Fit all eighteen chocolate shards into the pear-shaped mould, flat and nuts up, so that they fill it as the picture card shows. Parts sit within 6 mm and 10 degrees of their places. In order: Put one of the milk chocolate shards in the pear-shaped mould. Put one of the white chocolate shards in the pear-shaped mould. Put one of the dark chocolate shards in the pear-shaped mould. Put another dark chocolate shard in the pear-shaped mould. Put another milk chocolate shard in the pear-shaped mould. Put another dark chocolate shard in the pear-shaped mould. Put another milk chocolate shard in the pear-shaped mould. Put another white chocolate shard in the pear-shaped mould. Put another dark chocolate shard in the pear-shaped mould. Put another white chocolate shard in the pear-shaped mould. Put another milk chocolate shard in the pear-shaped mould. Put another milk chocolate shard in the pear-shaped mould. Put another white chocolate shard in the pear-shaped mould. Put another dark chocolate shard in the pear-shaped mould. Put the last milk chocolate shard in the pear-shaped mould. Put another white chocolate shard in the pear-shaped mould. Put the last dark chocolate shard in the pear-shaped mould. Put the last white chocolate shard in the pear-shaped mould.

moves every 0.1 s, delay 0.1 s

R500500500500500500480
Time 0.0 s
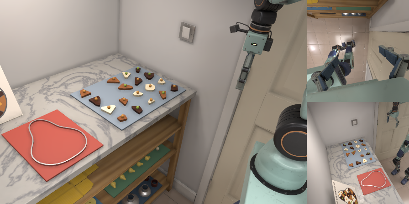C535 R588608452500600500543500590138e601505371

R493499499
R482498498500499500461
R468500497
R455503496500499500464
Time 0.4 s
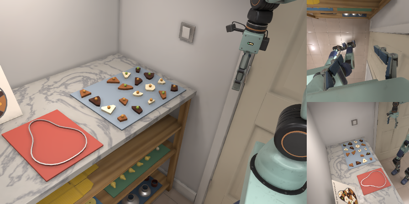C535 R581607451500600500542500591099e600505372

R444506495500498500500
R438508494500498500472
R434510494500498501500
R433511494500497501465
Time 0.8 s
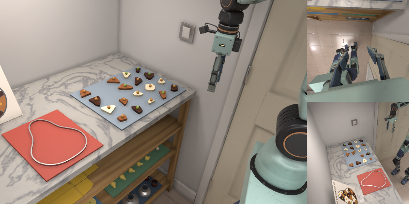C535 R555611448501600500539500592060e589505376

R433513494
R434515494500498501483
R433518494500498502500
R433519494500498502500
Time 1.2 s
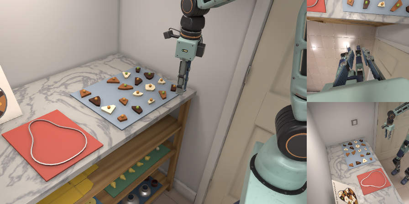C535 R526617445501600500536500593030e571508380

R437521494500498501500
R442523495500498501500
R453526496500498502500e463519506
R466529498
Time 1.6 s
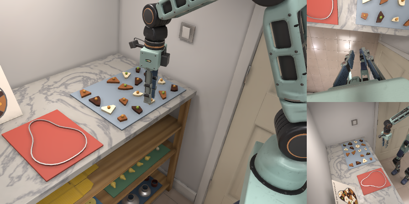C535 R501627442501600499534500594030e552516383

R479523500
R492510501
R499501501
hold
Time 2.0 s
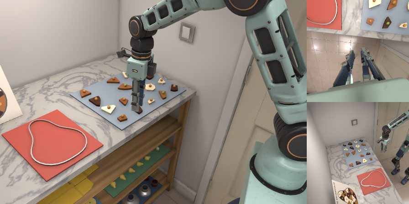C535 R496634442500600500533500594030e547520384

hold
B502498500
B507494500
B514489500
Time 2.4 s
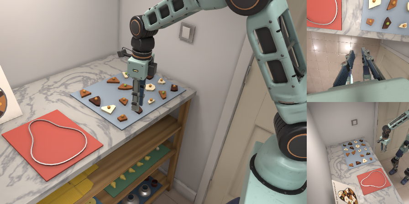C535 R496633443500600500533500594030e546520385

B521483500
B527477500
B533472500
B537469500
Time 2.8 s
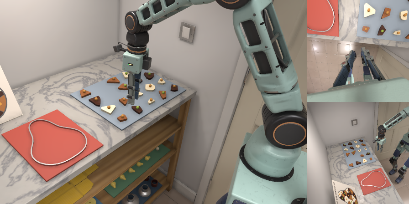C535 R489633456500600500533500594030e540519399

B541467500
B542466500
B543465500
B542465501
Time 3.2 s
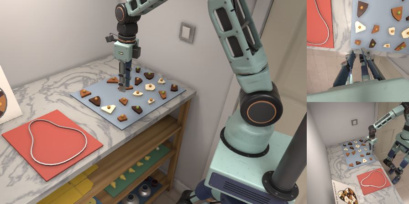C535 R479634478500600500533500594030e530520420

B540466501
B537468500
B534471500
B530476500
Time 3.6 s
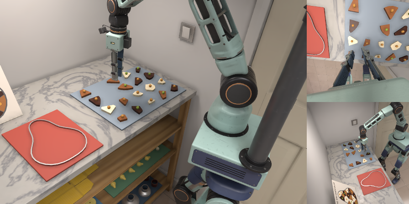C535 R470634497500600500533500594030e521520440

B524481500
B517486500
B510492500
hold
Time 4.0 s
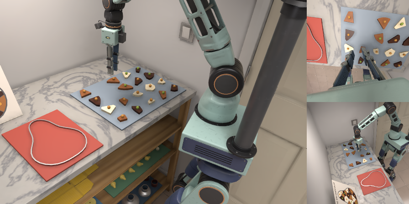C535 R465634507500600500533500594030e516520449

hold
hold
hold
hold
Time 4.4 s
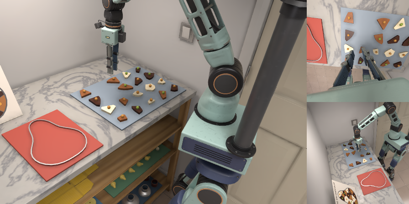C535 R465634506500600500533500594030e516520449

hold
R504508510
R509516521
R515524534500501500500
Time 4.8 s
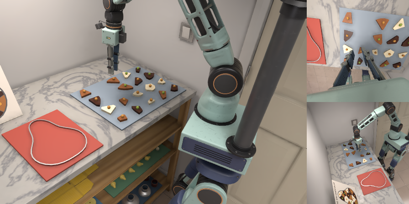C535 R467637511500600500533500594030e515521452

R519528543
R521533547
R520536546
R517542537500501500500
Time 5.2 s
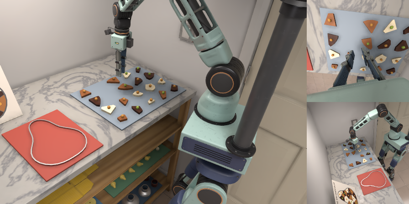C535 R475651530500600500534500594030e510530466

R512542527
R506529513
R502512504
R500502499
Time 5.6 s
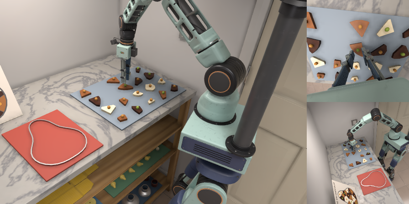C535 R479663537501600499534500594030e508538475

hold
hold
hold
hold
hold
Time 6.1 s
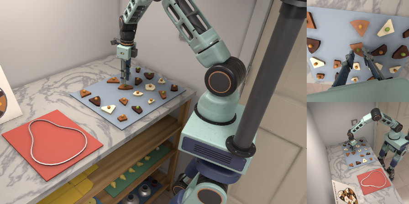C535 R479663537500600500534500594030e508538475

R501509500
R501518500
R501517499
R500510500501500500470
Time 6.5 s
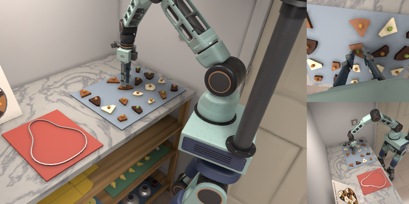C535 R479669537501600500534500594030e506541476

R501504500
hold
hold
hold
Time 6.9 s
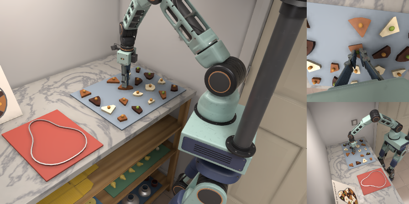C535 R479670537501600501534499594013e506541476

hold
R500498500
R500490500
R499481498
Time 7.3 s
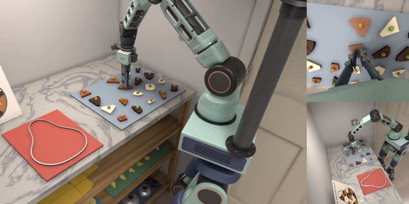C535 R479668537500600501534499594012e507540476

R496474490e503485484
R491473478499499500500e502482477
R486480465499497500500
R482488455500497499500
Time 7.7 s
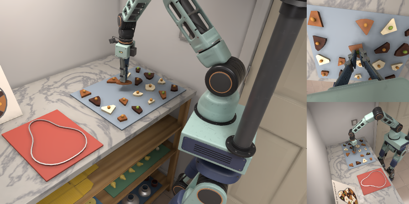C535 R475657526500600500532500595012e508532467

R478493445500497499500
R476494439500496500500
R476495439499496500500
R476496440499496500500
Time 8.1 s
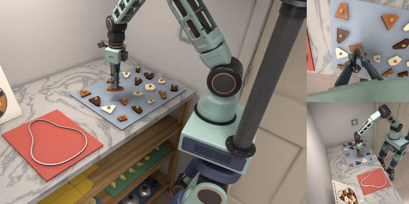C535 R466655503500600501528499596012e509526452

R476497439499496499500e497494467
R476497438499496499500e497496466
R475498438499496500500
R476500439499496500500
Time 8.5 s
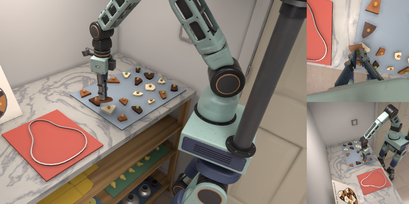C535 R456654476500600500522499598012e508524438

R475501438499496500500
R475502439500496500500
R476503438500496500500
R475503438499496500500
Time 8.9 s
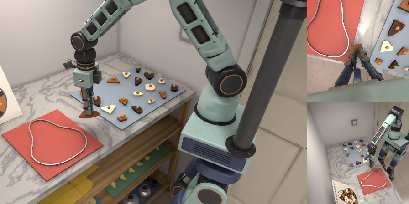C535 R444655445501600501515499599012e507525426

R475504439499496500500e491511471
R476506440499496501500
R478507443500497501500
R480508450500497501500
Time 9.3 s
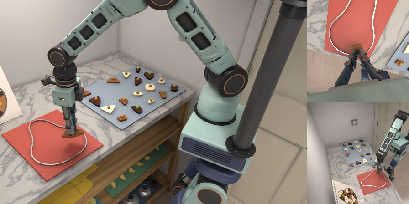C535 R436657423501600501511499599012e503531413

R484510461
R489513473499498500500
R494517486
R498518495
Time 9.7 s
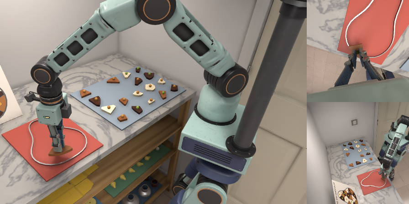C535 R431663410501600500507500600012e499537408

R500513500
R500506501
hold
hold
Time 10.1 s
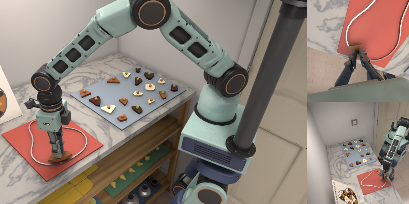C535 R431666410500600500507500600012e497539408

hold
R498502501
R497504501500499500500
R498504501
R499503500
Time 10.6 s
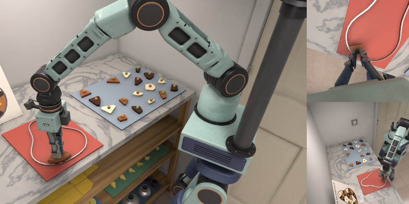C535 R430668410501600500507500600012e496540408

R500504500
R500505500
R500505499
R500503499
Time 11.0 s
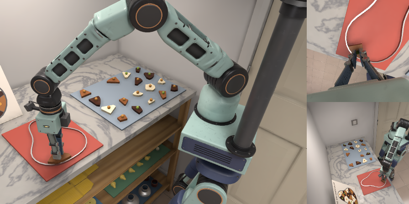C535 R430670410501600500507500600012e496541408

R500502499
hold
R500500500
hold
R500500500500500500510
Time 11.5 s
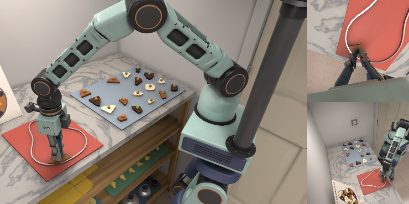C535 R430670410500600500507500600012e495541408

R500500500500500500509
hold
hold
R500498500
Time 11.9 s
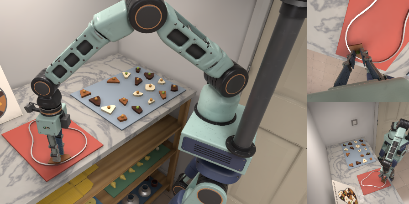C535 R430670410500600500507500600021e495541408

R500491500
R501482502
R505474510500499500500
R509471519500499500503
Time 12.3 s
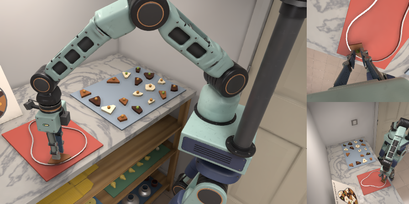C535 R430665411500600500506500600021e499537409

R514477531e515480513
R519487540500499500500e512483516
R522493548
R524494554500499499503
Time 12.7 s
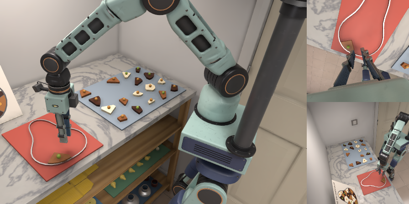C535 R437656425500600500505500600024e504528417

R525496554500498499500
R526498555
R526500554501499500500
R525502554501499500500
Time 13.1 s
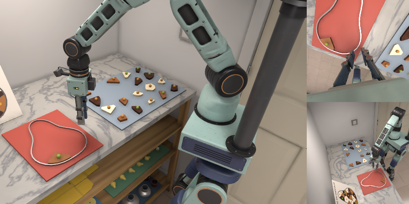C535 R447655449500600499503501600027e508523429

R525504555
R524505554501499500503
R523507550501498500500e500502523
R521510544e498505521
